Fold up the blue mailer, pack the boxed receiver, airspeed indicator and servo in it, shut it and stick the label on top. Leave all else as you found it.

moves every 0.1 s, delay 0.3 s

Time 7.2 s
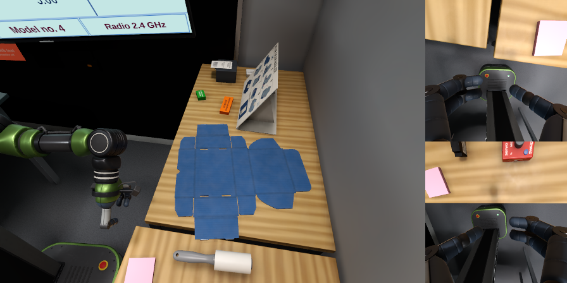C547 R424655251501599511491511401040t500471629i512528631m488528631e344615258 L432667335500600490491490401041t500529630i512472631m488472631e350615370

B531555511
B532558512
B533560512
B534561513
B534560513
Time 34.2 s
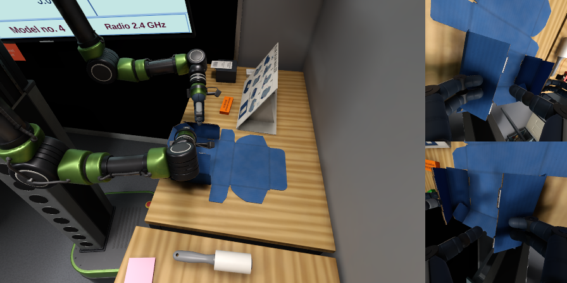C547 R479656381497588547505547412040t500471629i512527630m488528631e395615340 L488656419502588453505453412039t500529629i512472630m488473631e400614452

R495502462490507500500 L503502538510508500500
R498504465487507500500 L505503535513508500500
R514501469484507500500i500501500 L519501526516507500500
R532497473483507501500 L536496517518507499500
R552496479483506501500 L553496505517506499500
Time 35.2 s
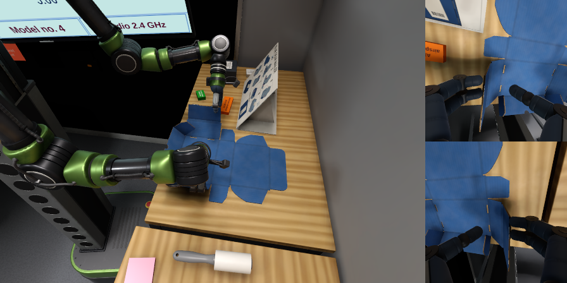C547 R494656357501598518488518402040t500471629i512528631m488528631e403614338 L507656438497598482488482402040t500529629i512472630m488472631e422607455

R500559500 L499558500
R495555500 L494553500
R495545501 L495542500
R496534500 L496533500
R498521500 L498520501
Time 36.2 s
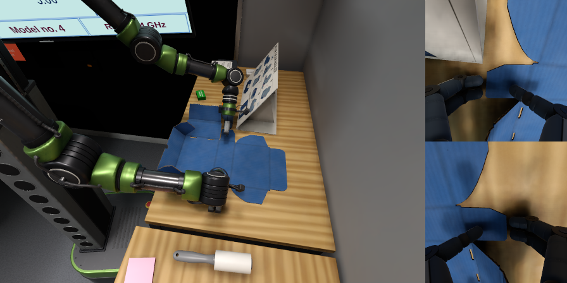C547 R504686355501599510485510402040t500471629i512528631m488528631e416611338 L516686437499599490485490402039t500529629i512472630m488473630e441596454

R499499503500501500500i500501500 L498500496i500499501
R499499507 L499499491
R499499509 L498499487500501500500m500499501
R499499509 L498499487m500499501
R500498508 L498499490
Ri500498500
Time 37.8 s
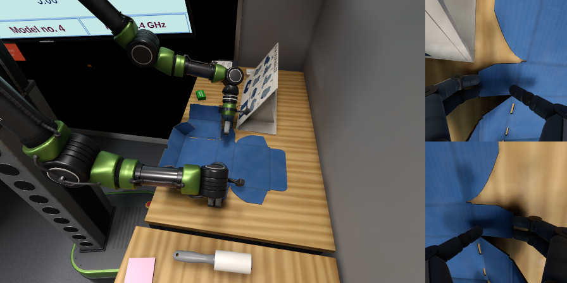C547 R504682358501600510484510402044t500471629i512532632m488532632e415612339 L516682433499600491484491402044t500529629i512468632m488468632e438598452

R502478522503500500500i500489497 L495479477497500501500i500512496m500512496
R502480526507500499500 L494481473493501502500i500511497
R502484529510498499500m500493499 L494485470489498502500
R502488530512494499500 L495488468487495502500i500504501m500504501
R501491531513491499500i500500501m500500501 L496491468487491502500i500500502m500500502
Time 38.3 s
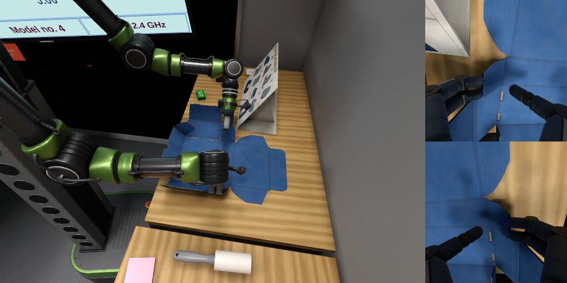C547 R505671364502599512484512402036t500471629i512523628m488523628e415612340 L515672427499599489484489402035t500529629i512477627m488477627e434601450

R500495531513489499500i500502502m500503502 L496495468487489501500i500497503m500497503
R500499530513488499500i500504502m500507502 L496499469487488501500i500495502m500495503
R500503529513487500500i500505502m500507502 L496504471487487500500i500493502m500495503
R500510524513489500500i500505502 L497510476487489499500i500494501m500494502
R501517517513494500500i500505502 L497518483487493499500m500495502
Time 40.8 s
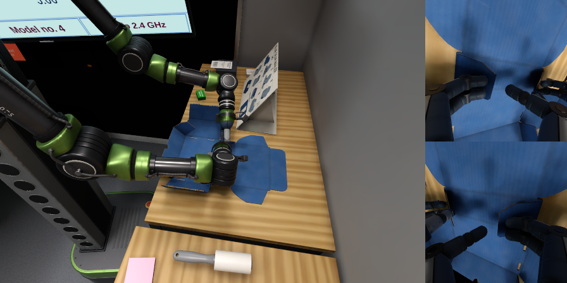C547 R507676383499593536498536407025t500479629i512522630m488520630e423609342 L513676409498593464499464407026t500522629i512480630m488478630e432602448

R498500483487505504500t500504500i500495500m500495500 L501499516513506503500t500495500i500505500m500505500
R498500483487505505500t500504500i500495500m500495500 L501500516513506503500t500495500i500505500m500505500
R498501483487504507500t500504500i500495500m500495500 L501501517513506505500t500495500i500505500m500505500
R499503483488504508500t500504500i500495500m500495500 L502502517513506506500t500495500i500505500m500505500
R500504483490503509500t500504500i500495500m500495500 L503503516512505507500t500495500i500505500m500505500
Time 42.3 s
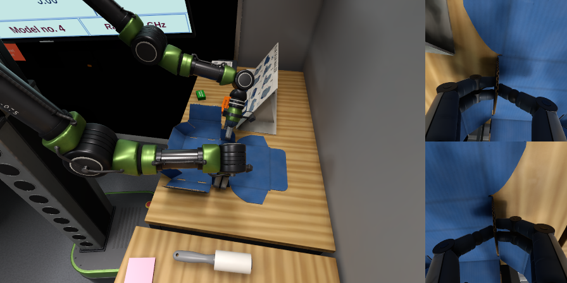C547 R506677367483599503484500401000t500492627i512506629m488506630e427607342 L515677423483598503484500401000t500507628i512492630m488492630e447591445

hold
R497498501499501496500 L496498500499500495500
R494497502499501490500 L494497500498500489500
R490496502498500482500 L490496501497500482500
R487495503497500477500 L487494501496500477500
R485495503496500472500 L484494501496500473500
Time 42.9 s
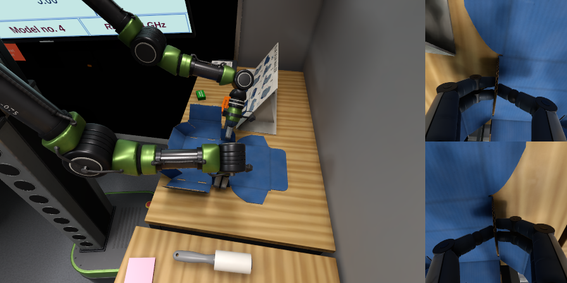C547 R506677367486599502484500401000t500492627i512506629m488506630e425608343 L515677424487599502484500401000t500506628i512492630m488492630e443595446

R483495503496500469500 L482494501495500469500
R482496503496500466500 L482496501494500466500
R482497503496500464500 L481497502494500464500
R481499503496500466500 L481499502495500467500t500484488i500515490
R481501503496500471500 L480501502496500471500
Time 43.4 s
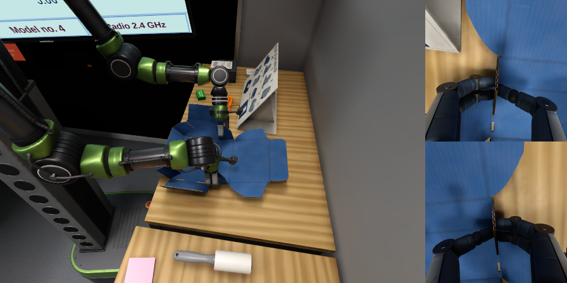C547 R502675368518598497484500401000t500492627i512506630m488506629e406614342 L511676424519598497483500401000t500506628i512492630m488492630e421608448

R481504502497500480500 L480504502497500480500
R482506502i500487491 L481506502
R483509502 L482509502
R483511503 L483512502499500499500
R484513502 L483514501
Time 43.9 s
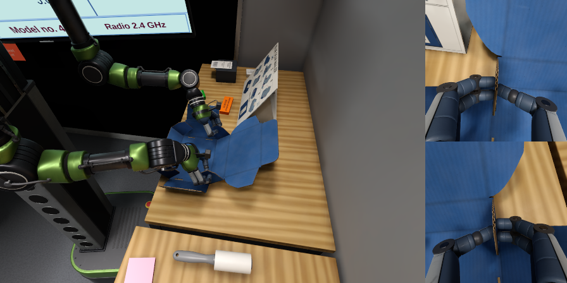C547 R496674369554583491484500401000t500492627i512506629m488506630e381615338 L505675425555583492484501401000t500506628i512492630m488492630e394615450

R485515502 L484516501
R487515502t500514491i500487493m500484489 L486516501t500485490m500515490
R490515502 L489516501
R494512501 L493513500t500486491m500516488
hold
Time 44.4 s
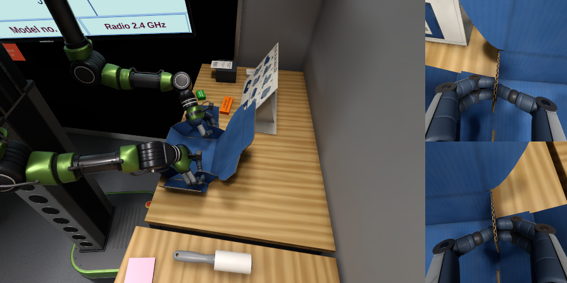C547 R491677370557581490484500401000t500493626i512507628m488507631e375614336 L500677426558581491484500401000t500505627i512491629m488492631e387615450

R499507500501500501500m500483487
hold
R500506500 Lt500487493
Rt500513493i500487494m500483486
R500505500t500508496i500492496m500489492
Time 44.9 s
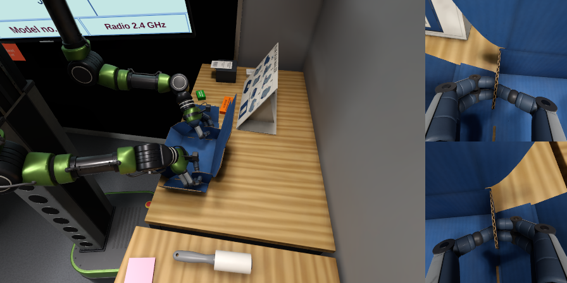C547 R488679370558581491484500401000t500493626i512507628m488507631e373614335 L498679426558581491484501401000t500505627i512491629m488491631e384616450

R500503500500500501500t500501500i500498500m500498499
R500501500t500499500i500501500m500501500 Lm500517487
R500499500500500500500t500497500i500502500m500502500
R500498500t500497500i500504500m500503500
R500497500t500493500i500506500m500508499
R497497500500500499500t500492502i500507501m500509499
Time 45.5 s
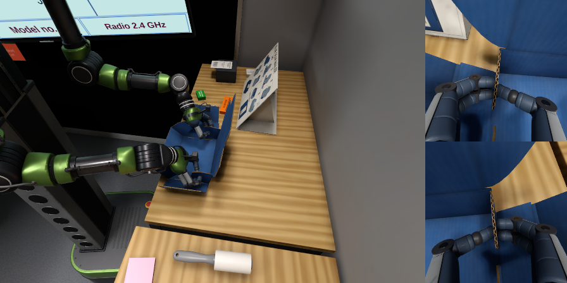C547 R488679370557581490484500401001t500491626i512508629m488509632e373614335 L498679426558581491484501401000t500505627i512492629m488491631e384616450

R488496501500500496500t500494502m500506499
R477496503499500493500t500497502i500504502
R466495504498499489500 Lt500487494m500517486
R459494505498499486500
R455494505498500485500t500500501
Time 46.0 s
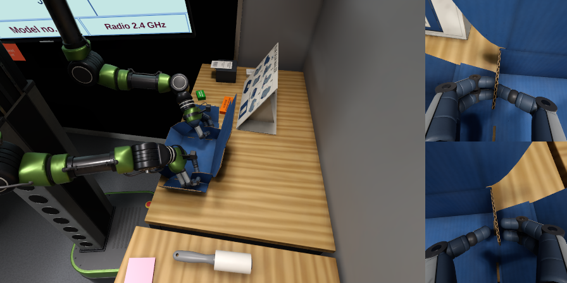C547 R486678371559580490484500401016t500483628i512515629m488517631e371614335 L498679426558581491484501401000t500505627i512492629m488491631e384616450

R456494505498500486500
R462494504498500487500
R470495504499499490500 Lt500488494m500518485
R482497504500499493500
hold
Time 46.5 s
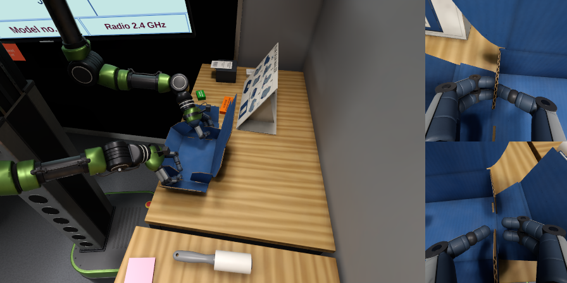C547 R469675373574566487484499401018t500482630i512517631m488517631e356608320 L498679426558581491484501401000t500506627i512492629m488492631e384616450

hold
hold
R500500500
hold
hold
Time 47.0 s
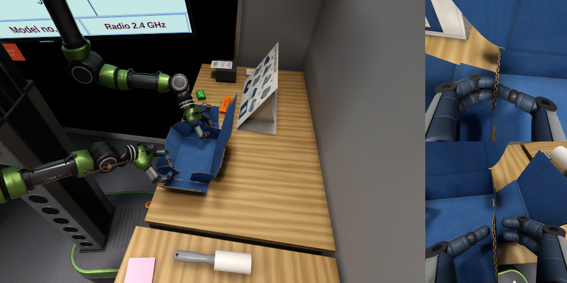C547 R464674374578561488485500401018t500482630i512517631m488517631e356606314 L498679426558581491484501401000t500506627i512492629m488492631e384616450

Rt500501500i500499500m500499500 Lm500518484
Rt500505500i500495500m500495500
hold
Rt500505500i500495500m500495500
Rt500505500i500495500m500495500
Rt500505500i500495500m500495500
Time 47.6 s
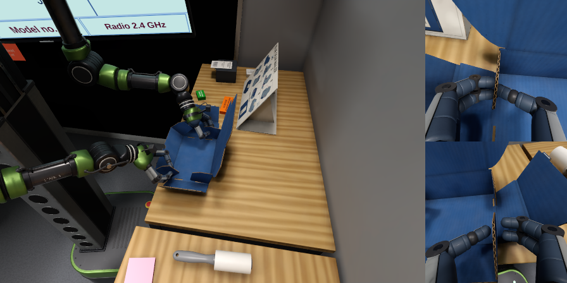C547 R464674374578561488485500401013t500485630i512515631m488515631e356606314 L498679426558581491484501401000t500506627i512492629m488492631e384616450

Rt500505500i500495500m500495500 Lt500489495i500515492m500519483
Rt500503500i500495500m500495500
Rt500504497i500497498m500498498
Rt500511491i500492494m500493495
Rt500517485i500487490m500488491
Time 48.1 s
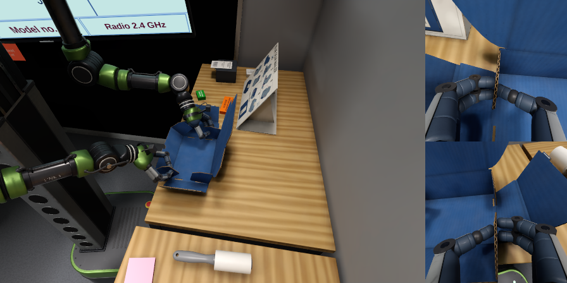C547 R464674374578561488485500401000t500491630i512508631m488508631e356606314 L498679426558581491484501401000t500506627i512492629m488492631e384616450

Rt500518485i500486490m500487491
Rt500517487i500486492m500487492
hold
hold
R501501500500500503500 Lt500489496m500519482
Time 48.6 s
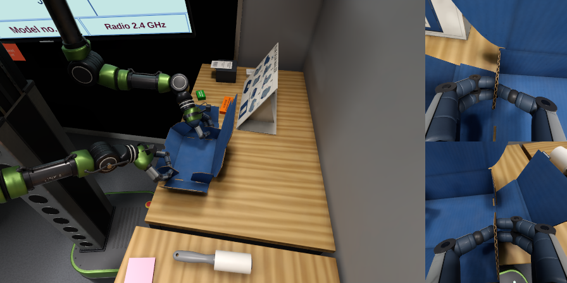C547 R464674374578561488484500401000t500493628i512507629m488507630e356606314 L498679426558581491484501401000t500506627i512492629m488492630e384616450

R503501500501499507500
R505502500502499513500
R508503500503499518500
R510504501504499523500
R511506500504499526500
R512507500504499528500
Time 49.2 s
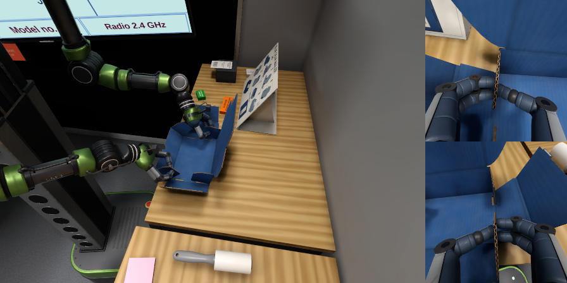C547 R465674373574566488484500401000t500493628i512508630m488507630e355606316 L498679426558581491484501401000t500506628i512492629m488492630e384615450

R512508499504499529500
R511509498504499529500
R510510498504500528500
R509510498504500525500 Li500515493m500519481
R508510498503500520500
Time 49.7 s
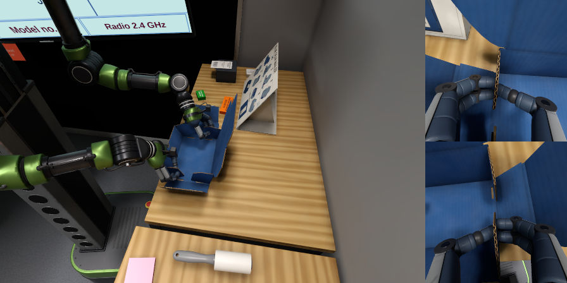C547 R469676373547588492485500401000t500493628i512507629m488507630e362611329 L498679426558581491484501401000t500506628i512492629m488492630e384616450

R507510498502500514500
R505509499
R504508499
hold
hold
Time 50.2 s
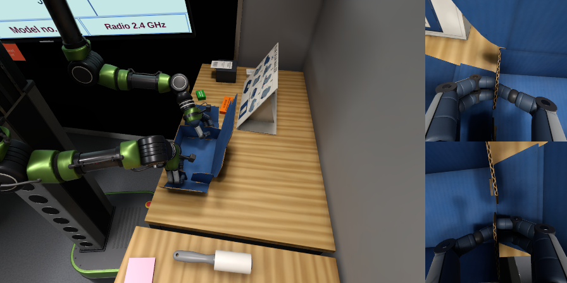C547 R472680373515599498485500401000t500493628i512507630m488507630e378615337 L498679426558581491484501401000t500506628i512492629m488492630e384616450

hold
hold
L498509499499500497500
R500502499 L497510499499500493500
R500502499500501498500 L496512500498500489500t500483487m500514492
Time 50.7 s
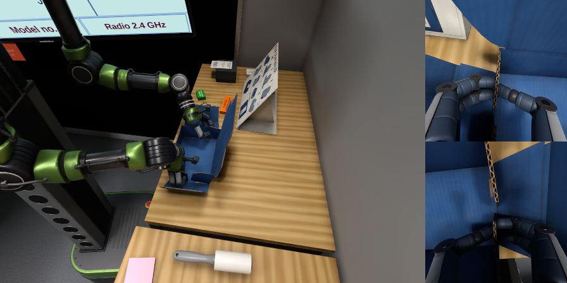C547 R472681373514599498485500401000t500493628i512507630m488507629e379615338 L498679426558581491484501401000t500506628i512492629m488492630e384616450

L496512500498500487500
R500502499 L496513500498500486500
R500502500500500499500 L497511500498500487500
L498510500498500489500
L499509500498500492500t500485489i500515492m500515490
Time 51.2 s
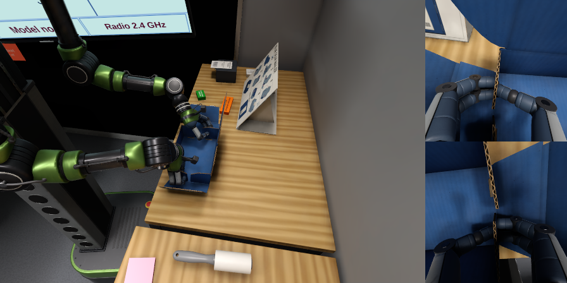C547 R472681373515599498485500401000t500493628i512507630m488507629e379615338 L497680427570571490484501401000t500505627i512492629m488491631e379615450

hold
L500507499499500498500
hold
hold
hold
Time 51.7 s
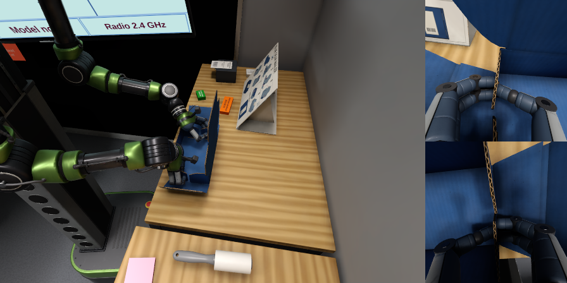C547 R472681373515599498485500401000t500493628i512507630m488507629e378615337 L496681427577563489484501401000t500505627i512492629m488491630e376615450

R500502499500500499500t500516489i500486491m500486492 L500507499499500497500
L500506499499500495500
R500501499500500498500 L501505499498500494500
L501505499498501494500
R499501500
L500507499499501495500
hold
